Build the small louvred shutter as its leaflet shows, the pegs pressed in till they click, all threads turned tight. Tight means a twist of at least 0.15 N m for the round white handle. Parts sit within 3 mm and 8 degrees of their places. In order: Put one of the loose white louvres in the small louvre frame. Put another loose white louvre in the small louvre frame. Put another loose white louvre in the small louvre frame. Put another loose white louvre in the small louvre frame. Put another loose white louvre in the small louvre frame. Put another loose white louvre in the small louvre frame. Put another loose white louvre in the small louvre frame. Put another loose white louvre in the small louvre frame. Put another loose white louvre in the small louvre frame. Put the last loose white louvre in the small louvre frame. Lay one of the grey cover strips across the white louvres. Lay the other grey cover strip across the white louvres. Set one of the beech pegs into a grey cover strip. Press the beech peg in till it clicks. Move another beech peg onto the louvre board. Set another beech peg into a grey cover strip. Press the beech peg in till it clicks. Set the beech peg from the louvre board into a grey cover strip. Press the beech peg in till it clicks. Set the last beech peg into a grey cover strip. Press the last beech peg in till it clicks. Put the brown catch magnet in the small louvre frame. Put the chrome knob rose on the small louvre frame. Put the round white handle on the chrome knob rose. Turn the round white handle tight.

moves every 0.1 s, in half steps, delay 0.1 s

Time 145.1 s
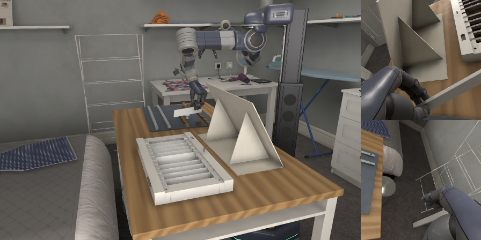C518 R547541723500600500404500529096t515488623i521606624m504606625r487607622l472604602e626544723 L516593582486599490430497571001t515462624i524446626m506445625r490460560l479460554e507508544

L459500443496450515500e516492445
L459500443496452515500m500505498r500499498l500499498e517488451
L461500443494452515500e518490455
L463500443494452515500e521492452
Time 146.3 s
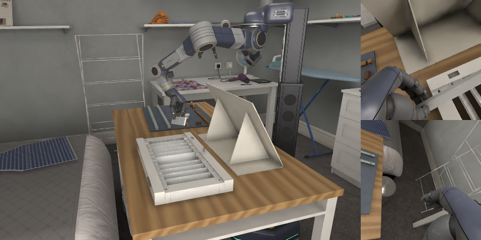C518 R547540723500600500404500529096t515488623i521606624m504606625r487607622l472604602e627544723 L492593540483589458410468469001t515462624i524446626m506445625r490457556l478458551e521504512

L481500426496452515500e530500467
L485500423496452517500e535498465
L487500421494452517500e532500469
L489500421494452515500e531498473
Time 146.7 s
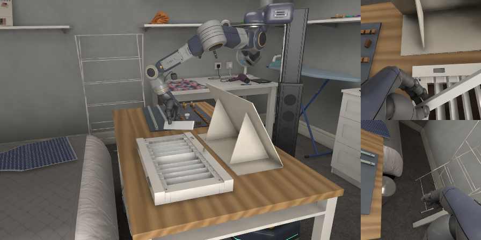C518 R547540723500600500404500529096t515488623i521606624m504606625r487607622l472604602e626544723 L487593523490586450432457440001t515462624i524446626m506445625r490457556l478458551e529503504

L490500419494452515500
L490498417496452515500
L490498419496452515500
L490502419494450515500e522504485
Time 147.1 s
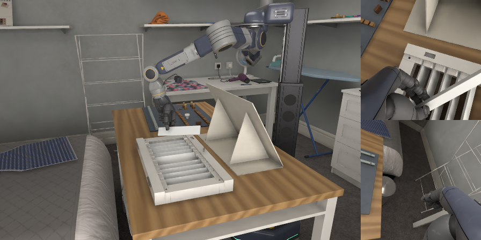C518 R547540723500600500404500529096t515488623i521606624m504606625r487607622l472604602e627544723 L485593505501583445464449422001t515462624i524446626m506445625r490457556l478458551e536504498

L489506421494452515500e515506490
L487514425494452515500e511516492
L486526433494452515500
L486532445496460515500
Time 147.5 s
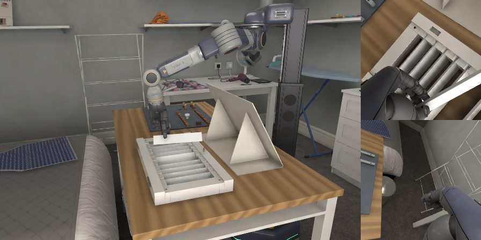C518 R547540723500600500404500529096t515488623i521606624m504606625r487607622l472604602e626544723 L482596488513582444501444417001t515462624i524446626m506445625r490457556l478458551e541506495

L488532461495470511500
L493522479497480507500
L497508494
L500500500
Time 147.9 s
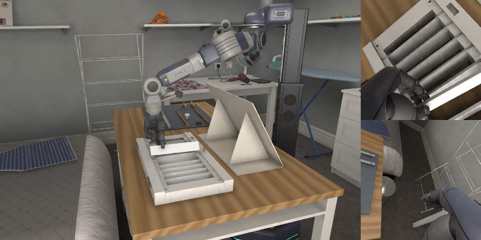C518 R546540722500600500404500529096t515488623i521606624m504606625r487607622l472604602e626544723 L480602480520582446522443421001t515462624i524446626m506445625r490457556l478458551e541512495

hold
hold
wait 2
L503498504
hold
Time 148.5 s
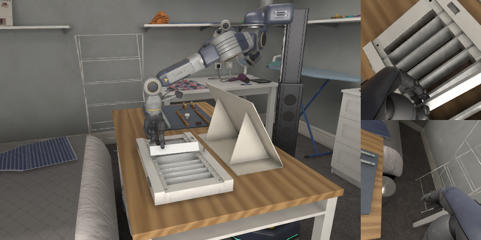C518 R547540723500600500404500529096t515488623i521606624m504606625r487607622l472604602e626544723 L480602480519582446522443421001t515462624i524446626m506445625r490457556l478458551e541513495

hold
hold
L502498498506492497500
L503498495509488495500
L504502497508490497500
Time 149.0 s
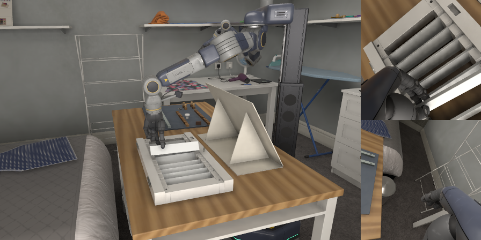C518 R547540723500600500404500529096t515488623i521606624m504606625r487607622l472604602e626544723 L480602480521582448523444421001t515462624i524446626m506445625r490457556l478458551e540513495

L504504497504494497500
L503506495
L503508493
L501508494
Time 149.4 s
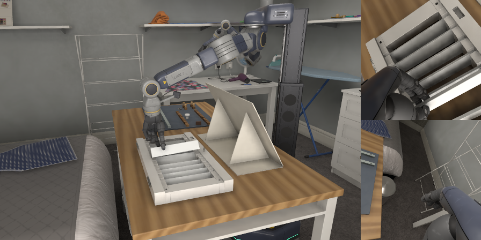C518 R547540723500600500404500529096t515488623i521606624m504606625r487607622l472604602e626544723 L480603480526584452526446420001t515462624i524446626m506445625r490457556l478458551e539516496

L499504496
L501504496500502502500
L503506495
L504506497499502504500
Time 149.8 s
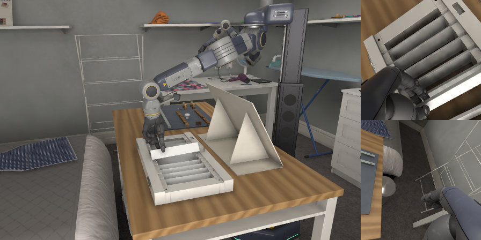C518 R547540723500600500404500529096t515488623i521606624m504606625r487607622l472604602e626544723 L480605478525584452526446420001t515462624i524445626m506445625r490457556l478458551e539517497

L504506499499502504500
L504504497
L504504497500500502500
L505508495e500498502
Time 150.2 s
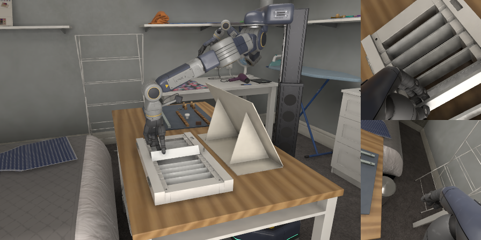C518 R547540723500600500404500529096t515488623i521606624m504606625r487607622l472604602e626544723 L481607478523584451526446420001t515462624i524445626m506445625r490457556l478458551e540518496

L507512491498500502500
L505510493
hold
hold
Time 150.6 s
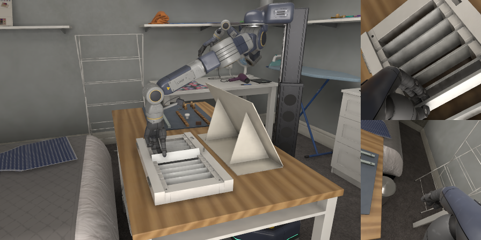C518 R547540723500600500404500529096t515488623i521606624m504606625r487607622l472604602e627544723 L481609476522584451527446420001t515462624i524445626m506445625r490457556l478458551e540518496

hold
L502496500t501494498i499503499m500503498
L502496498t500501500i500501500m500501500
Lt500502500i500498500m500499500
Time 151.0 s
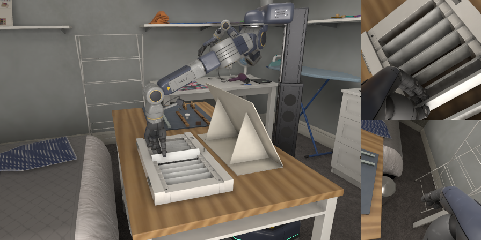C518 R547540723500600500404500529096t515488623i521606624m504606625r487607622l472604602e626544723 L481609476522584451527446420002t515462624i524445626m507445625r490457556l478458551e540518496

L502496498t500502500i500497500m500497500
Lt500503500i500496500m500496500
L502494502t500507500i500492500m500492500r500501502l500501501
L499472510500498500500t500508500i500491500m500491500r501503503l500500503
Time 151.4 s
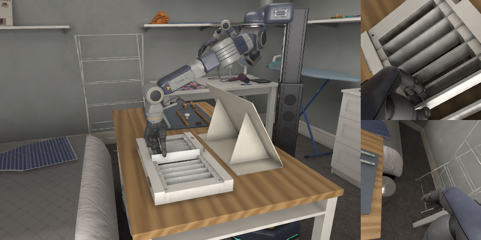C518 R547540723500600500404500529096t515488623i521606624m504606625r487607622l472604602e626544723 L481608476522584451527446420009t515466624i524441626m507441625r490457556l478458551e540518496

L493444521502494502500m500494500r500501505l500501504
L491418538503482508500r500501503
Re496500501 L492404554506472511500r500500502l501502504e530428482
L487414581506470513500r500500502
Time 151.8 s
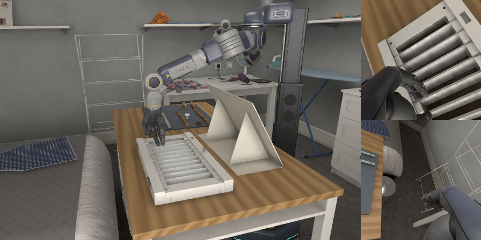C518 R546540722500600500404500529096t515488623i521606624m504606625r487607622l472604602e626544723 L479595482523586454536449422024t515472624i524433626m507433625r490459561l478459555e543511493

L483434606506470511500r500500502l501501503
L480444616506470511500r500500502e501448506
L478446616506468511500r500500502l500500502e494444513
L480446616508468511500r500500502l500500501e488448518
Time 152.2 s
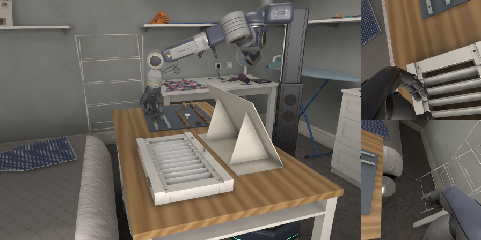C518 R547540723500600500404500529096t515488623i521606624m504606625r487607622l472604602e626544723 L475580506524590463558456431024t515473624i524433626m507433625r490459563l479461559e547497492

L483448618508470513500r500500502e490474512
L483454618506470513500e485500508
L479462620506468513500e470512514
L479472622508466513500e460518520
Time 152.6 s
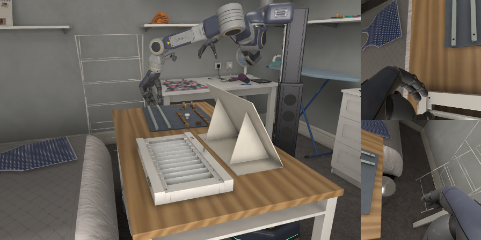C518 R547540723500600500404500529096t515488623i521606624m504606625r487607622l472604602e626544723 L471570532523593473576465445024t515473624i524433626m507433625r490459565l478461560e544490495

L478480626508466513500e450516529
L480492626506466513500e439522539
L480502626506466513500e431512554
L480512624506468513500
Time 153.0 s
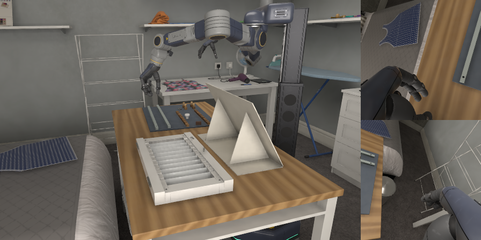C518 R546540723500600500404500529096t515488623i521606624m504606625r487607622l472604602e626544723 L466567561519597483590476465024t515473624i524433626m507433625r490459566l478461560e533494502

L481522624506468513500
L481532622506468513500e428518591
L481538620506468513500e432526603
L481544618506468513500e441536608
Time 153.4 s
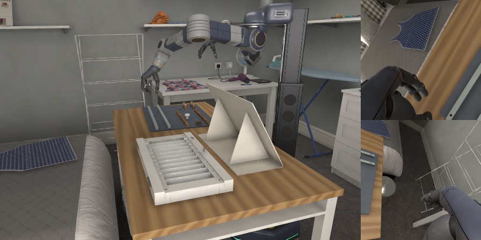C518 R547540723500600500404500529096t515488623i521606624m504606625r487607622l472604602e626544723 L461573589513599490598486487024t515473624i524433626m507433625r490459566l478461560e518496519

L482546616508470513500e450542616
L482548616506470513500e463546621
L484546613506470513500e474546629
Re496500501 L488538597506474511500e488540615
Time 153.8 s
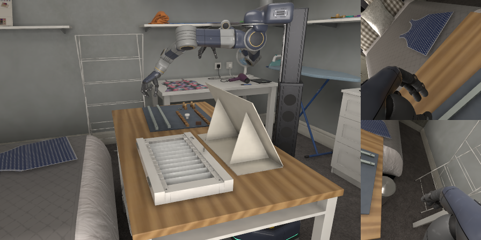C518 R547540723500600500404500529096t515488623i521606624m504606625r487607622l472604602e626544723 L456583616505600497599495510024t515473624i524433626m507433625r490459566l478461560e507505545

L490528570503480510500e499534589
L495514535e501516552
L499504508e502508514
Le500504502
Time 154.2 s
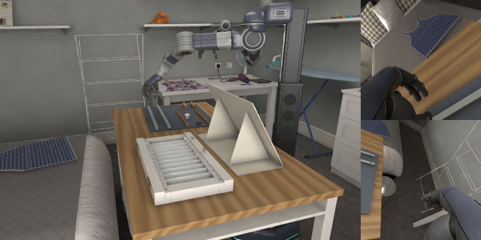C518 R547541723500600500404500529096t515488623i521606624m504606625r487607622l472604602e626544723 L454588629500600499598500521024t515473624i524433626m507433625r490459566l478461560e506511564

hold
hold
hold
Le500510500
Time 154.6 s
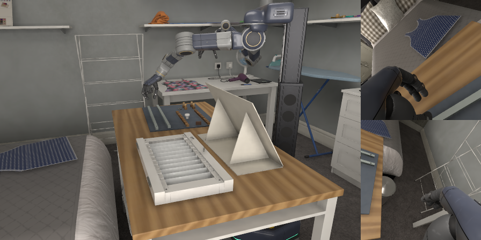C518 R547541723500600500404500529096t515488623i521606624m504606625r487607622l472604602e626544723 L454588629500600499598500521024t515473624i524433626m507433625r490459566l478461560e506512564

Le503534490
Le505554489
Le507554491
Le509552495
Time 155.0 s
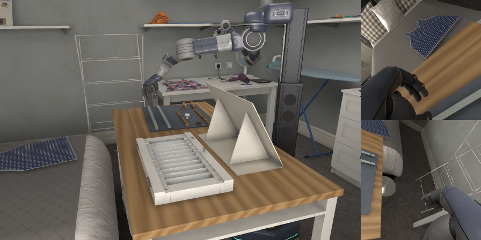C518 R547540723500600500404500529096t515488623i521606624m504606625r487607622l472604602e626544723 L454588629500600499598500521024t515473624i524433626m507433625r490459566l478461560e506518562

Le512552496
L502500498e512548500
Le508532503
hold
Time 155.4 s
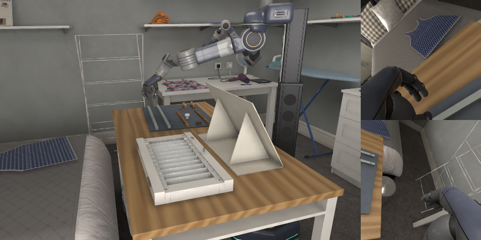C518 R547541723500600500404500529096t515488623i521606624m504606625r487607622l472604602e626544723 L454589629500600499598500521024t515473624i524433626m507433625r490459566l478461560e508529561

hold
hold
L502526498
L502554498
L502578498
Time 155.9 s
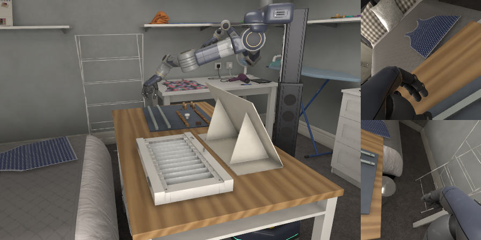C518 R547540723500600500404500529096t515488623i521606624m504606625r487607622l472604602e626544723 L454591629500600499598500521024t515473624i524433626m507433625r490459566l478461560e509531561

L502588498e515534518
L504582497e515528518
L502564498
L502542498
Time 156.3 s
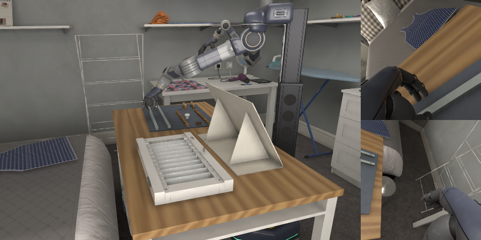C518 R547540723500600500404500529096t515488623i521606624m504606625r487607622l472604602e626544723 L454609629500600499598500521024t515473624i524433626m507433625r490459566l478461560e512539564

L502526498
L502512498
hold
hold
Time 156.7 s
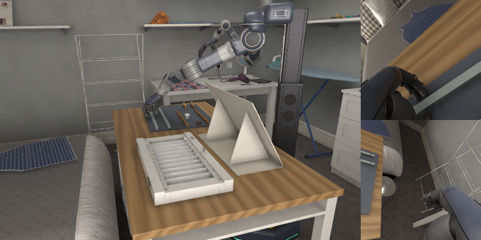C518 R547541723500600500404500529096t515488623i521606624m504606625r487607622l472604602e626544723 L454616629500600499598500521024t515473624i524433626m507433625r490459566l478461560e514542567

hold
hold
hold
L501498496
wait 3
Lt500495500i500507500m500505500
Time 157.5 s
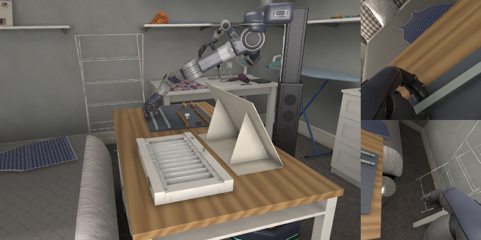C518 R547540723500600500404500529096t515488623i521606624m504606625r487607622l472604602e626544723 L454616629500600499598500521024t515473624i524433626m507433625r490459566l478461560e514542566

hold
Lt500495500i499507499m500506500
Lt500495500i499507499m500506500
Lt500495500i500502500m500506500
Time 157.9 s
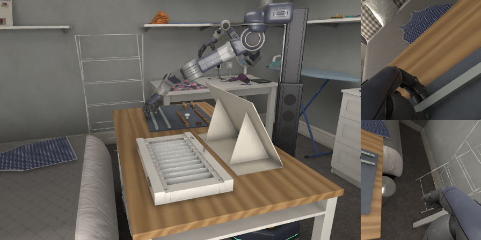C518 R547541723500600500404500529096t515488623i521606624m504606625r487607622l472604602e626544723 L454616629500600499598500521013t515468625i524440626m507440626r490459566l478461560e514542566

Lt500498499m500501499
L502498498502500500500t501491497i499505498m499504498r500500499l500500499
Lt502483494i498509497m499507496r500500497l501500497
Lt502479493i498510496m499510496
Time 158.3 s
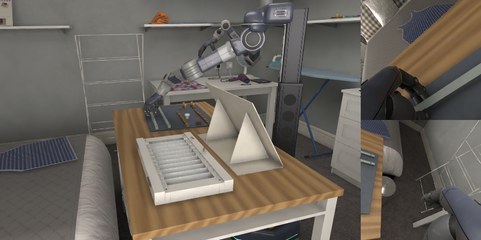C518 R547541723500600500404500529096t515488623i521606624m504606625r487607622l472604602e626544723 L454616629500600500598500521011t515467624i524441626m506441626r490459565l478461559e514542566

Li498510496m499509495r500500497l501499497
L502482498i498511496m499510496r500500497
L502452498l500500498
L503426481t503480493r500500497l500500498e483470468
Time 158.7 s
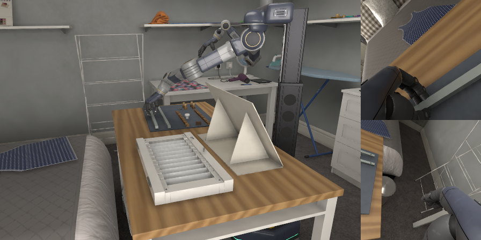C518 R547541723500600500404500529096t515488623i521606624m504606625r487607622l472604602e626544723 L454613629500600500598500521010t514466624i524442625m506441625r490459561l479460555e514541565

L507412452500498500500e483466438
L510428418r500499497l500499498e493478412
L514464387e511494391
L518490370e527504381
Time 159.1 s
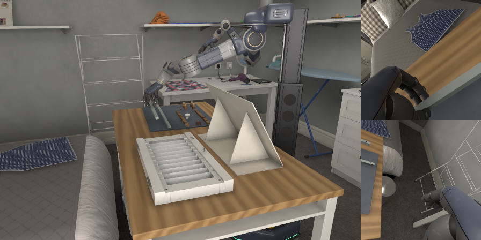C518 R547541723500600500404500529096t515488623i521606624m504606625r487607622l472604602e626544723 L455597616499600500598501522010t515467624i524442626m505442626r490459558l479460553e511536552

L519498366500498498500r499499499l500499498e540504383
L517498366e549500390
L517498368500498500500e558498397
L518498370r500499499e565496404
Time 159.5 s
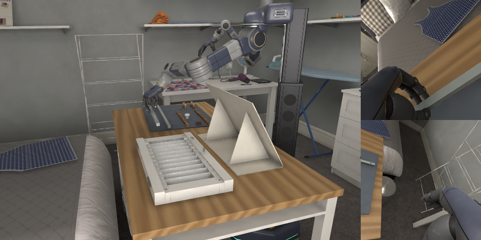C518 R547540723500600500404500529096t515488623i521606624m504606625r487607622l472604602e626544723 L459597587500600500597500523010t515467624i524442626m505442626r490458557l478458551e519536525

L517498368e572492411
L517498368500498498500e575488420
L517498368e577484430
L517498368500498500500e578480438
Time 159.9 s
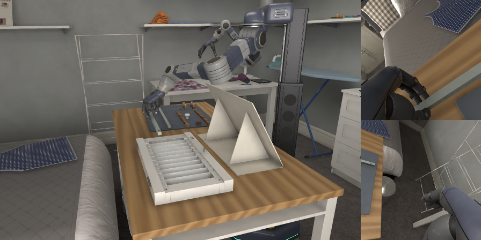C518 R547540723500600500404500529096t515488623i521606624m504606625r487607622l472604602e626544723 L462597558500600500597500524010t515467624i524442626m505442626r490457556l478458551e535535505

L518498370500498500500e579478446
L518498370e573476457
L518498370500498500500e570474464
L518496370e562472471
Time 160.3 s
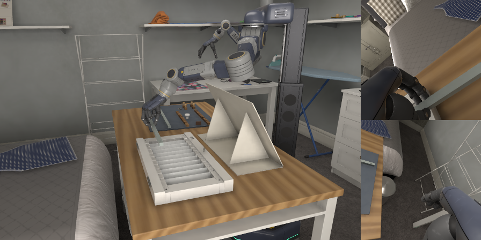C518 R547540723500600500404500529096t515488623i521606624m504606625r487607622l472604602e626544723 L465597529500600500597500525010t515467624i524442626m505442626r490457556l478458551e553530492

L518498370500498500500e555474478
L517498368e546472483
L517498368498498500500e536472487
L518502372
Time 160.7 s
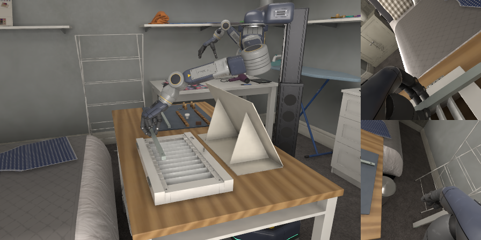C518 R547540723500600500404500529096t515488623i521606624m504606625r487607622l472604602e626544723 L469596499500600501596500526010t515467624i524442626m505442626r490457556l478458551e566523486

L517512378500498500500
L513522397
L510532430t502480493
L507528463
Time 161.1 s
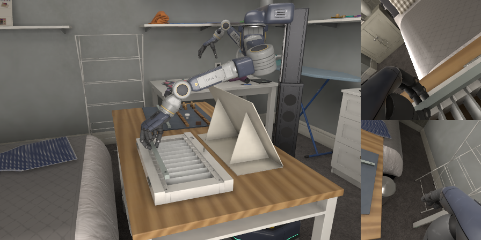C518 R547540722500600500404500529096t515488623i521606624m504606625r487607622l472604602e626544723 L471600475500600501596499528010t514467624i524442626m505442626r490457556l478458551e571524486

L504512487
L502500498
hold
hold
hold
